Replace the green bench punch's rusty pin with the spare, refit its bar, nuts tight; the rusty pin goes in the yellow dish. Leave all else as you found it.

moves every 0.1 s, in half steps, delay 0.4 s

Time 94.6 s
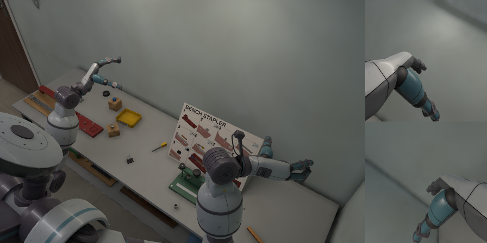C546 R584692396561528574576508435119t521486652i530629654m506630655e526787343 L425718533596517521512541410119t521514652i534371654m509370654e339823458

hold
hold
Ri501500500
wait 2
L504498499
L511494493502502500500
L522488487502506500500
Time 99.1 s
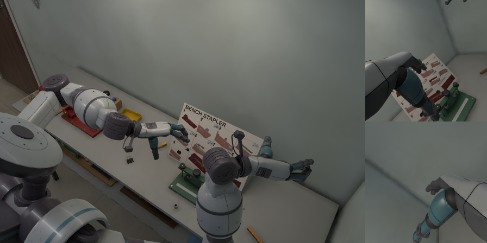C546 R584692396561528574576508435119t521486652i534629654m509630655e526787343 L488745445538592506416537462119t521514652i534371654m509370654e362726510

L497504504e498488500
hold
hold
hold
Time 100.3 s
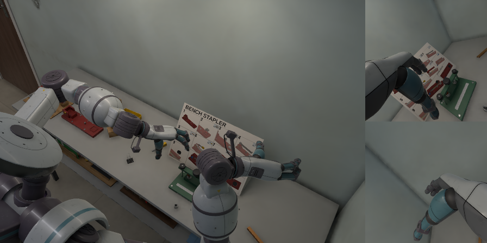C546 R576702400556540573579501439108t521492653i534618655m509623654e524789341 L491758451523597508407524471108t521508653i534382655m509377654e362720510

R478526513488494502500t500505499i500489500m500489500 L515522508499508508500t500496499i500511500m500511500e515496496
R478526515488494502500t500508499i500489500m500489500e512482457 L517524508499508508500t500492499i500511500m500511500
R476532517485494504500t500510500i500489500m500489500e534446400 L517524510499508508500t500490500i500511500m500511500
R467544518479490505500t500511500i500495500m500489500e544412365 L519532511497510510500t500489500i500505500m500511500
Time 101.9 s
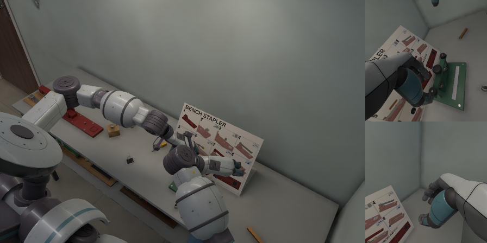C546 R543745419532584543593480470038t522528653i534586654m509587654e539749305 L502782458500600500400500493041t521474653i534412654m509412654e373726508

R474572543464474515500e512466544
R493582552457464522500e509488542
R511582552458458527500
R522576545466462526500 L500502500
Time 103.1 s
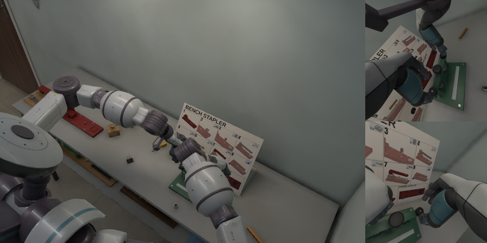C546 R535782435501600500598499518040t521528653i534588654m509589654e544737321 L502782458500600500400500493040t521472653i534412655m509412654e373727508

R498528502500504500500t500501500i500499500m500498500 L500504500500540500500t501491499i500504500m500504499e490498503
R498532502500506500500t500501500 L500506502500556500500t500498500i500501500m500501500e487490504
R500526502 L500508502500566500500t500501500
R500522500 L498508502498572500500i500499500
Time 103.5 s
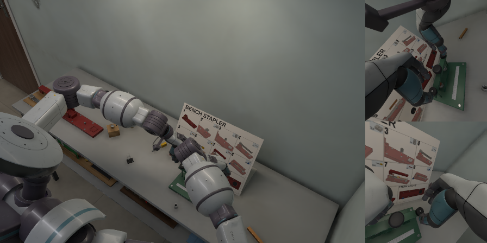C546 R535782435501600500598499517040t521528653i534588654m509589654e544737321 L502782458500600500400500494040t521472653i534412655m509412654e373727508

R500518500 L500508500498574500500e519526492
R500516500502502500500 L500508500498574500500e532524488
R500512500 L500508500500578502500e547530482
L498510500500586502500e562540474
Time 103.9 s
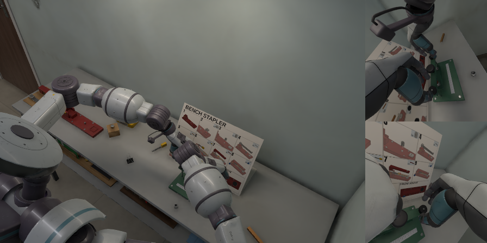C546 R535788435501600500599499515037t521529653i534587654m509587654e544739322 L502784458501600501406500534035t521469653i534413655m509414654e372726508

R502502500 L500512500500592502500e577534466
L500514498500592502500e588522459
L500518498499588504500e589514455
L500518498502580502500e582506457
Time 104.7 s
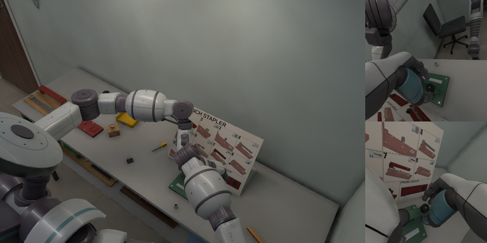C546 R535791435501600500599499514037t521529653i534587654m509587654e543740322 L502788459501600498493502600037t521471653i534413655m509413654e392737499

L500504500502508502500
hold
hold
R500500498t500501500 L498498500
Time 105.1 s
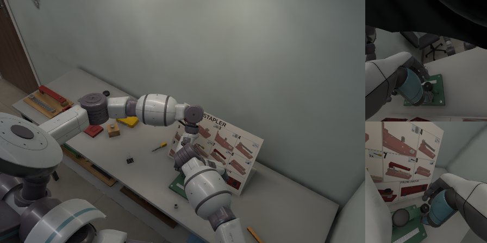C546 R535791435501600500599499514037t521529653i534587654m509587654e543740322 L502792458501600498528501596037t521471653i534413655m509413654e404738493

R500502498t500504500i500496500m500496500 L496498499t500496500i500504500m500504500
R498502498500498500500t500505500 L496500501500498500500t500495500i500505500m500505500
Rt500505500i500495500m500495500 Li500505500
Rt500505500i500495500m500495500 L500500500500498500500t500496500i500505500m500505500
R500500500500498500500t500504500i500495500m500495500 L500500500t500497500i500505500m500505500
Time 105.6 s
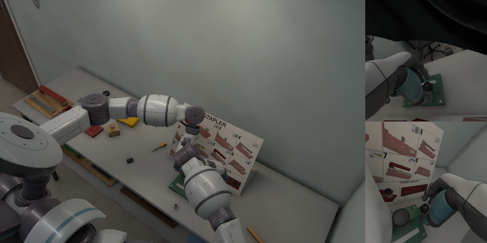C546 R535791435501600500599499514037t521529653i534587654m509587654e543740322 L502792458500600499530501596037t521471653i534413655m509413654e405737492

Rt500504500i500495500m500495500 L500500500500498500500t500497500i500505500m500505500
R500500500500498500500t500504500i500495500m500495500 Lt500501500i500505500m500505500
R500500500500498500500t500501500i500499500m501500500 L500500500500498500500t500502500i500505500m501500500
R500500500500496500500t500508498i499497499m500497499 L500502500500496500500t500499500i500501500m500501500
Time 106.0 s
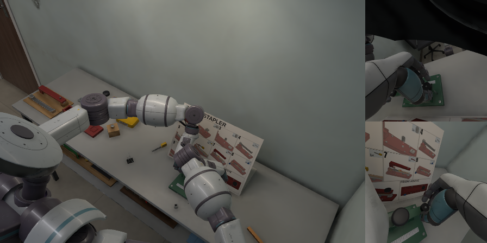C546 R534791435501600500599499515026t522535653i534581655m509581654e543740321 L501792459500600499529501596026t521466653i534419655m509419654e404738492

R500502500500486500500t501516495i499493498m500494497e500488486 L500502502500488500500t501491498i499503498m500504498
R500502500500476500500t502521493i498490497m499490496 L500502502500478500500t501484496i499506497m499508497
R500500500500464500500 L500500502500468500500i499507498
R502500500500454500500t501521493i498489496m499490496 L500500500500460500500t502485496i499508498m499509496
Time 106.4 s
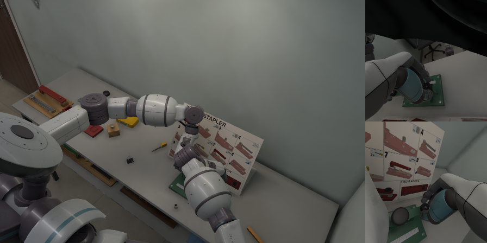C546 R535791435501600500599499516020t522537654i534578655m509578655e543740321 L501792458500600499528501596022t521466653i534424655m509423655e404738492

R502500500500436502500 L500500500500444500500t502483496i498509498m500510496e443502531
R502500500502422502500t499520494 L500500500498432498500t503481495i498510497m500511496
R500498498502414502500i499489497m500492497 L498500502498424498500m500510496e422496540
R500500498504414503500 L498500500498424498500
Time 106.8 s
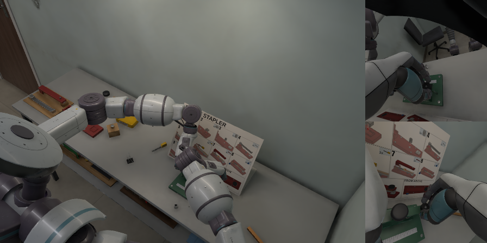C546 R534791435501600500595499531017t523539653i533578655m508576654e543738316 L501792458500600499514501599018t521463653i534425654m509423655e400739494

R502500500504416503500 L498500500498426498500
R502500500504420503500e491482464 L498500500498430498500e436480526
R500500500502424502500 L498500500498432498500
R500500500502426502500 L498500502498434498500
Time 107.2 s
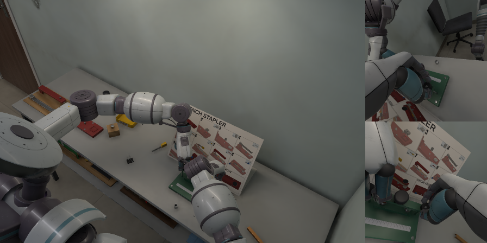C546 R535791435501600499569500573017t524539653i534578654m508576654e541734302 L501792458500600500471500596018t521462653i534425655m509423655e388739501

R500500500502426502500t498520494i498487496 L498500500498436498500e464464515
R498500502500426502500 L498500500500436498500
R492500501500424502500t500520493 L498500500500436498500e481480508
R488500500497420504500 L498500500500434498500
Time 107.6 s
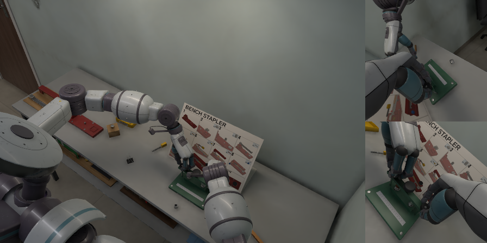C546 R535791434501600500520500598018t524539653i534579655m508576654e539731295 L501792458500600500429500570018t522462653i534425655m509423655e377734506

R484500500497418504500t504517494e514514558 L496500497500432498500
R480502495496414503500t504516495m500499500e516514575 L496500497500428498500
R479500491496408503500 L496500497502426498500
R476500485494404503500t504509497 L496500497502424498500t500481494
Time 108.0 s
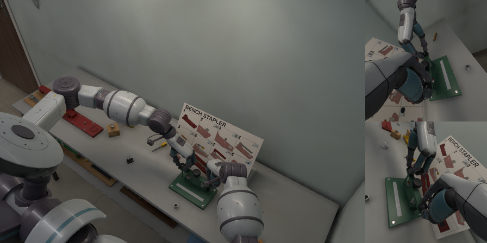C546 R537791435502600502471498596013t519542652i531584656m508568651e540733298 L501792458500600500405500532018t522462653i534425655m509423654e371728508

R477500479492404503500t503507498i504483495m500498499 L496500497502424500500
R477500473490404503500e507512596 L496500497502422500500e557508479
R493502479492406501500e505506598 L499500496504422501500
R502504484492408501500t508506499i500488497m500496499e501504595 L501500496504422503500
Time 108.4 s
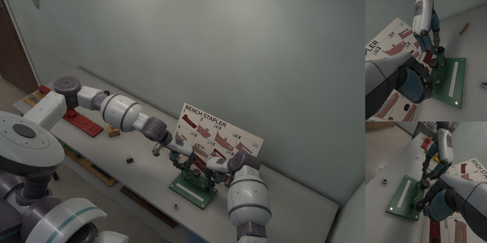C546 R538791438502600504425499567001t520553649i528582656m508568651e543736311 L501792458500600499401500484018t523462653i534425655m509424654e372728508

R504506486494410499500t509503500i500491498m501497499e498504587 L501500496502424502500
R506506487494422497500t509498502i500493499m501499500e497500570 L501500496502432502500
R508506487494438497500t508494503i499495499m501501501e497494552 L501500496504446503500t500483495
R512506489494460497500t508493503i499496499m500502501e499486534 L501500496503466504500t500484495m499510496
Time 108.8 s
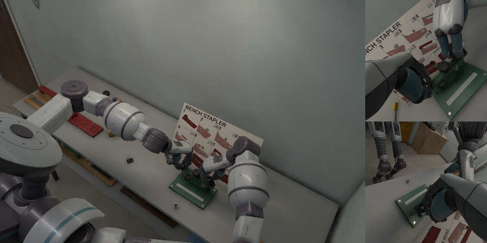C546 R534790437499600503400499510000t513555648i533575654m508569652e544739329 L501792458502600499424501436017t522461653i534424655m509423655e383730504

Lt500483495i498511496
hold
hold
R507512495t506499501m500499500 L500502498t501484496i498510497
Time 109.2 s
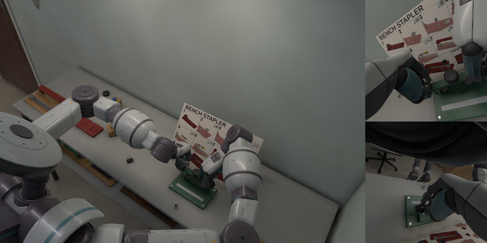C546 R534790436498600502410499457000t514553649i534576655m509570653e544739343 L501792458502600500461501408017t522462653i534424655m509423654e395732498

R507514495496502497500t502500501i500498500 L500502500500502502500t500493498i499504498m500504498
R507514495496506497500t499500500i500501500m500501500 L500500500500504502500t500499500i500499500m500499500
R507514495496512497500t500499500 L500500500500508500500t500500499
R505514495498528500500t501498500m500501500 L500500500500522500500t500501500m500499500
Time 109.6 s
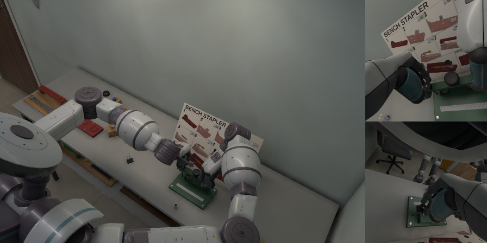C546 R534790436498600501413499450003t515550650i534576655m509571654e544737345 L501792458501600501467501406017t521462653i534424655m509423655e398733497

R505512495498550500500t502497501i500501500m500501500 L500500500500540502500i500499500
R505510495496578499500t502495501i500502500m500502500e503502432 L500500500500560502500t500502500i500498500m500498500e444484529
R503510494496598499500t504489502i500506499m500507500e502494409 L500500500498574500500t500505500i500494500m500494500
R501508494498610500500t507480504i499509499m500512500e499492389 L500498500498582500500t500506500i499493499
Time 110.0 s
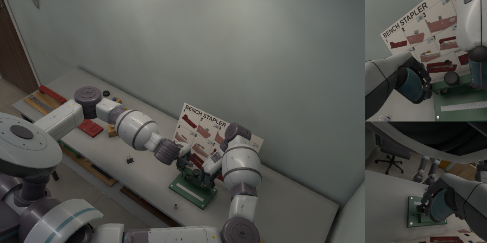C546 R535790436499600501412499453004t513551650i534577655m509573654e544737344 L501791458500600501465501406021t521463653i534423655m509421655e397733497

R501508494500612500500t510476505i500506500e494492382 L498498500498584500500i500495500
R503508494500612502500t511477504i500502500m500505500e488486379 L498498502498584500500t500501500i500498500
R501504496502610502500t507488502m500501501e485478389 L498500502498584500500t500499500
R499500496502600500500t500501500 L498500502498576500500i500501500
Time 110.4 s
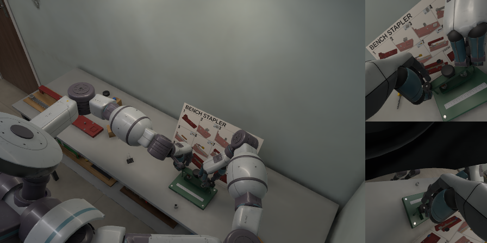C546 R535790436500600500400500499007t513550649i534580655m509575654e544737332 L501791458500600501433501425026t521466653i534420655m509419655e387730502

R496498497502590500500t497507500i500499500 L500498502498568498500e468490510
R498498498502582500500 L502498502498562498500e483474506
R498500500502578500500 L502498502498558500500
R498500500502574500500 L502500502498556500500
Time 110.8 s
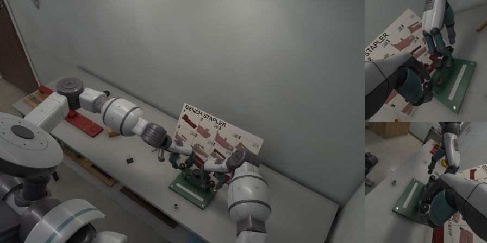C546 R536791435500600499427500569040t524524654i534585655m509585654e543734310 L501791458500600501403500474034t521469653i534415655m509415655e375728507

R498500500502572500500 L502500502498554500500
R498500500500572498500 L502500502498554500500
R500500500500574498500 L500500500498556502500
R500500502500576498500 L502500500498558502500e528548488
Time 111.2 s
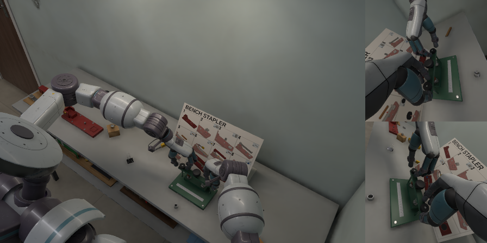C546 R535791435500600500477500597033t522531654i534584655m509585655e540730298 L501791458501600501402500518033t521468653i534416655m509415655e371724508

R500502502500582498500 L502502500500560502500
R500502502498588498500 L502504500500564502500
R500502502498596498500 L502502500500570502500
R500500502498604498500 L502502500500576502500e566518471
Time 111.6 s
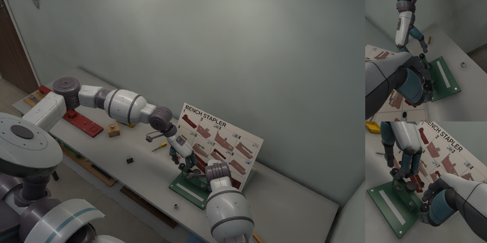C546 R535791435500600500527500596033t522531654i534584655m509585655e539730295 L501791458501600500416501554032t521468653i534416655m509415655e372729508

R500500502499596496500 L502502500502572500500
R500500502499578496500 L500502500502560502500
R500500500499550496500e506512561 L500502500502536502500
hold
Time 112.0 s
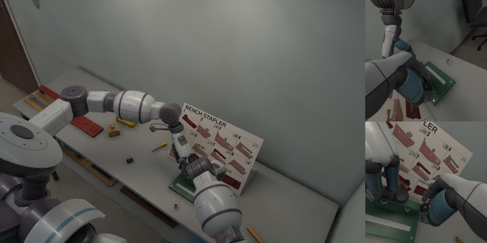C546 R535791435499600500576500565033t521531654i534584655m509585655e541734304 L501791458501600499448501585032t521468653i534416655m509415655e381738504

R500498500498506498500
hold
hold
Rt500503500i500498500m500497500 Lt500499501i500503500m500503500
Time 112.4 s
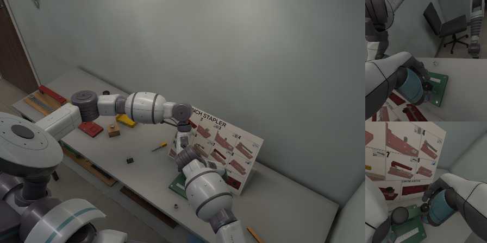C546 R535792435500600501599500516033t521531654i534584655m509585655e543739320 L501792459501600498486502599032t521468653i534416655m509415655e392740499

Rt500505500i500495500m500495500 L502502500t500496501i500505500m500506500
R500500500500498500500t500505500m500495500 Lt500496500i500505500
Rt500505500i500495500m500494500 L500500500500498500500t500494500i500505500m500506500
R500500500500498500500t500505500i500495500m500495500 L500500500t500494500i500505500m500506500
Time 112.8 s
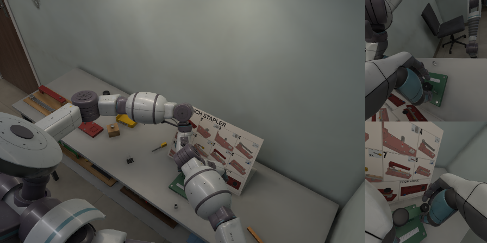C546 R535791435501600500599499514033t521531654i534584655m509585655e544738321 L501792458500600499487501599032t521468653i534416655m509415655e392739499

R500500500500494500500t500500499i500495500m500494500 L500500500500494500500t500495500i500505500m500503500
R500500500500478500500t500505499i500498500m500498499 L500502500500482500500t500498499i500501500m500502499
R500502500500458500500t501513496i499495498m500495497 L500502500500466500500t501490497i499504498m500505497e465494518
R498502500500436502500t501522494i498493497m500492496 L498502500500444500500t502482494i498507497m499509496
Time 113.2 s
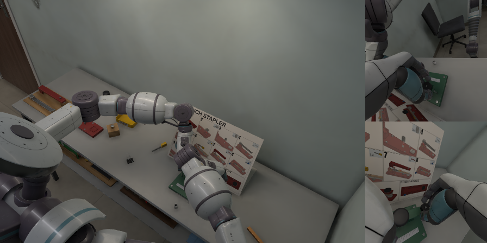C546 R535791435501600500599499515023t522536654i534579655m509579655e544738321 L501792458500600499487501599023t521464653i534421655m509421655e392739499

R498500500502420502500t501523493i498491497m500490496 L498500502500430498500t503477493i498510497m499511496
R500500500502412502500 L498500500498422498500t502478493e429480531
R502500500502410502500i499490497 L498500500498422498500
R502500500504414503500e484476435 L498500500498424498500
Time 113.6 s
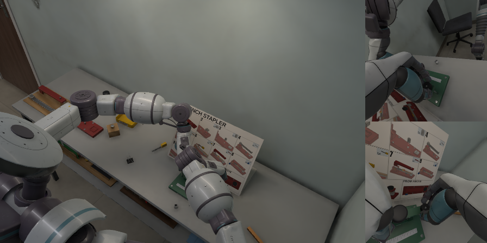C546 R535791435501600500596499529020t522536654i534577655m508577655e543737317 L501792458500600500475500597020t521463654i534424655m509423655e389739500

R502500500504418503500 L500500500498428498500m500511495
R502500500504424503500 L500500500498432498500
R502500500502426502500 L498500500500436498500e483490506
R500500500502428502500 L498500498500438498500e488534500
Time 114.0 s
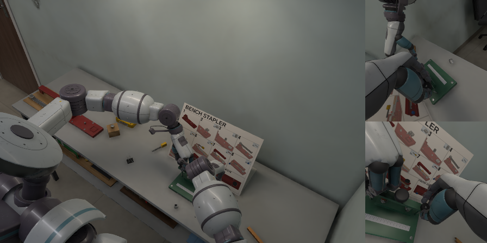C546 R535792435501600499564500577017t522539653i534577655m509576654e541733301 L501792458500600500430500572017t521462653i534424655m509423655e377734506

R498502502500426502500i498487496 L500500498500436500500e499550496
R494502501500426502500 L500500498500436500500
R490502501498422502500m500499499 L500500498502434498500
R488502498498418502500i501485496m500498499 L500500498502430498500
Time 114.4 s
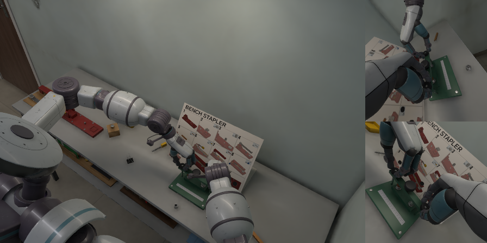C546 R535791435501600501515499599018t523538653i534579655m509575654e539731295 L501792458500600500405500531017t521462653i534424655m509423655e371728508

R484502496496412503500e517516571 L500500498502426500500e544510486
R481502493494406503500t505516495i502483495m500497499e517516583 L500498498502424500500
R478502487494402503500e516518593 L500498498504422501500m499509497
R476502481492402503500i503483495e511520596 L500498498504420501500e577500470
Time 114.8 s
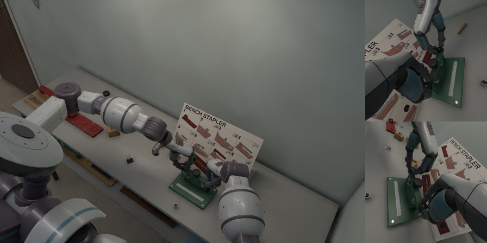C546 R537791435501600503466498594013t519542652i531583656m509568651e540732299 L501792458501600499401501487017t521462653i534425655m509424654e371736507

R477502475492400503500e509516598 L498498498504420503500e579492466
R480502467490400501500i504488497m500498500e505512596 L498498498504420503500
R499506478492402499500m500496499e501508595 L502500498504420503500e580488460
R506510483492406499500t508505499i499489497m500495499e500506593 L502500498502420502500e580456460
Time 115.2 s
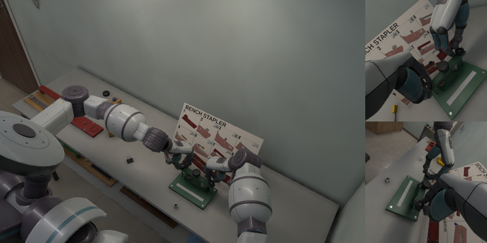C546 R538791439501600504420498560000t520554649i528580655m509567651e543735314 L501792459501600499421500439018t521463653i534425654m509425654e381738504

R508510485492416499500t509506499e497502580 L502500498502428502500e574432461
R510510485492432497500m499494498e496496560 L504500499502440502500e561430466
R512510487495454495500t508507498i498488496e499488538 L504500501502460502500e542446473
R516510488495478495500i498488496m500493497e500490518
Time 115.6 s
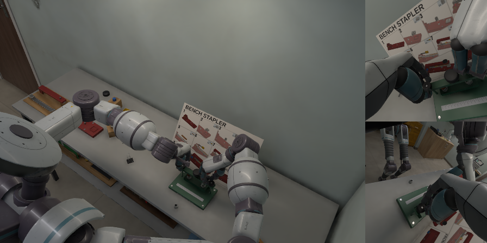C546 R534791437499600504400499499000t514556648i533575654m509570652e544738332 L501792458501600500465500406017t522462653i534424655m509424655e396737497

Re499498504 L502500500500494502500
hold
hold
R515506490 L504500501t502484496i499507498m500507497e500488500
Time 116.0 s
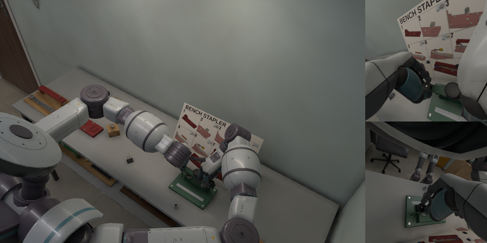C546 R533790437498600502412499453000t515556648i534575655m508569653e544737344 L501792458501600501506501400017t521462653i534424655m508424655e408725491

R517502490t508499501i499493498m499498499 Lt500495499i499503499m500502499e502480498
R517498490t507486504i500502500m500508501 Lt500501500i500499500m500499500
R515494490t507477505i500508500m500514501
R513494490t507477505i500508500m500513502 Li500498500m500499500
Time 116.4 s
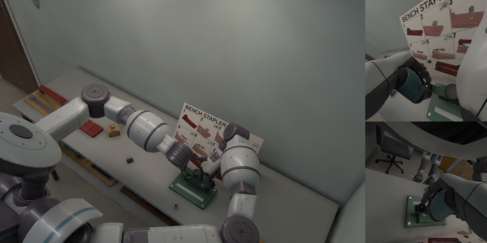C546 R533790437498600501413499450000t514556648i534575655m509569653e544736345 L501792458501600501509501400017t521462653i534424655m508424655e408724490

R505496495t505480503i500507500m500508501 Lt501500500m500499500
R502492500t501492501i500503500e502488502 Lt501502500i500497500m500498500
R500492502498502500500t500499500e502478498 L500500498500504500500t501506500i500493500m500493499
R500494500498522500500t499503500i500499500e504476484 L500498498500522500500t500507500m500492499
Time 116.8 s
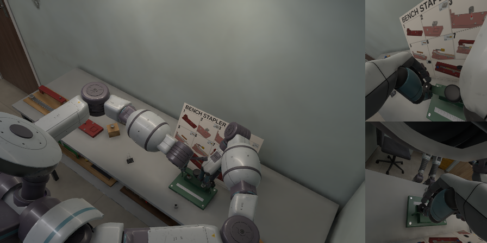C546 R535789436499600501413499451011t518546651i534578655m509576654e544736345 L502792458500600501509501400021t521465653i534423655m509423655e409721490

R501498496500548500500 L500494500500544500500t500503500m500495500
R501500496500576500500e505496432 L498496502500566500500t500499500m500499500e447468533
R501500496500596500500 L498496500500584500500m500501500
R501500496500606500500 L496498499500594500500e415472547
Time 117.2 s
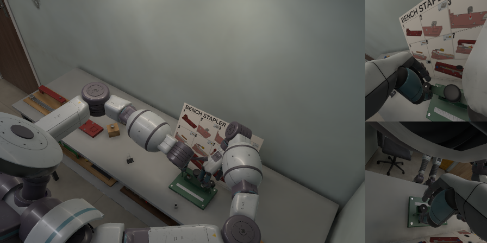C546 R535788435499600500413499451035t522529654i534585655m509584655e544734345 L502792458500600501508501400026t522466653i534420655m509419655e409722490

R499500496500610500500 L496500501500596500500
R498498498502612500500 L496500501498598500500e410492542
R498500498502612500500 L496502501498598500500
R500500498504602501500 L497498504498590498500e423498530
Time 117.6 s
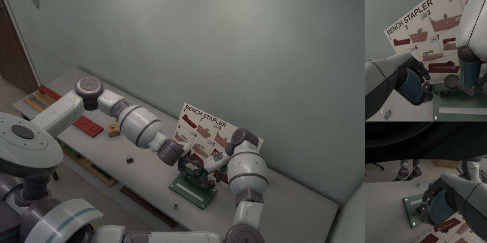C546 R535788435500600500400500495032t522531654i534584655m509584655e545732333 L502791458500600501467501406033t522469653i534416655m509415655e400716496

R498498498504590501500 L497498504496580497500
R498500498502582500500 L497500504496572499500e456490514
R498502500502578500500 L499502504496568499500
R498504500502574498500 L500500502498564500500
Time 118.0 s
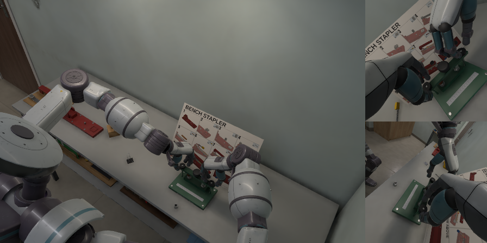C546 R535788435500600499425501566032t522532654i534584655m509584655e543730311 L501791458499600502415500447033t522468653i534416655m509415655e383714504

R498504500502572498500 L500500502498562500500
R498504500502572498500e496490487 L502500502498562500500
R498504500500572498500 L501500504498562500500
R500504502500570498500 L502502502498562500500e506580501
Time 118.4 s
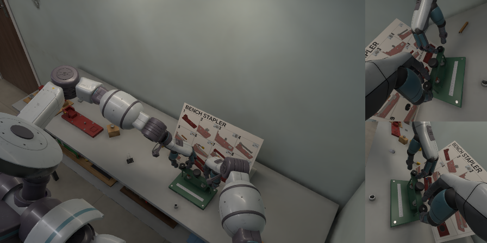C546 R535788435500600499475500597032t522532654i534584655m509584655e540728298 L501791458500600501400500497033t522468653i534416655m509415655e374712507

R500506502500576498500 L502502500498566500500e515620494
R500506502500584498500 L502504500498572502500e531638482
R498506502498592498500 L502502502500580502500e555614469
R500508502498602498500 L500506500500588502500
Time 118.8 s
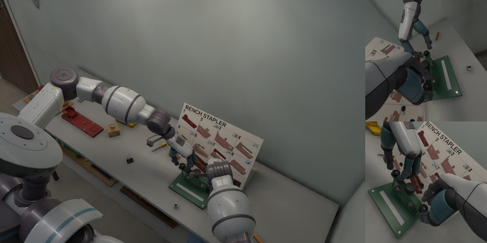C546 R535789434500600500524500597032t522532654i534584655m509584655e539727295 L501791458501600501408500539033t522468653i534416655m509415655e373716508

R500506502499600496500 L500502500500586502500
R500504502499584496500e515512597 L500502500500574502500
R500502502497558496500 L502500498502552502500
R500500500496530497500 L500500498502526502500
